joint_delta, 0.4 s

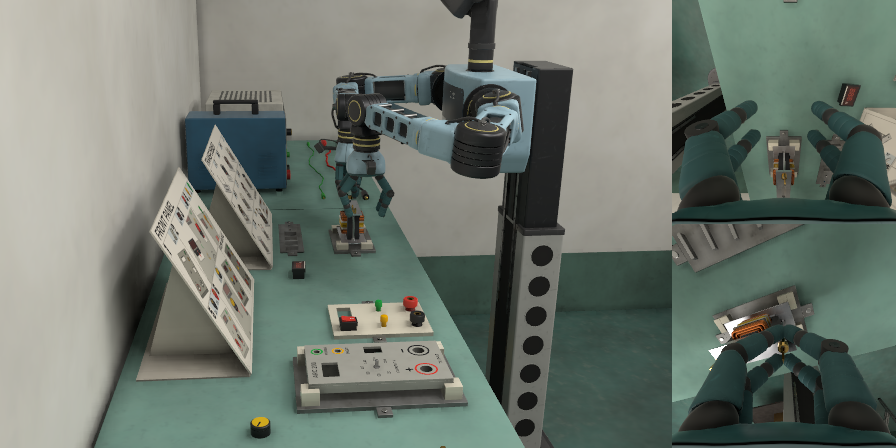R joints 84 29 -88 117 85 -91 -164, 368 -43 122, 0 0 -100, -32 -95 0, 0, tips 19 -5 130, 19 6 131, -19 6 131, -19 -8 130. L joints 78 70 -74 132 -90 96 60, 363 236 161, 0 0 -100, 100 -1 0, 55, tips 19 36 131, 19 -35 131, -19 -35 131, -19 36 131. Torso joints 726. Base. Camera 582 1778 635, -9 -95 -31, -100 10 1

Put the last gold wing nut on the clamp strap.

R497501497499496502500500t500509496i500484492m500485492r500514493 L500500500500500500500501t500500500i500500500m500500500r500501500 B500500500
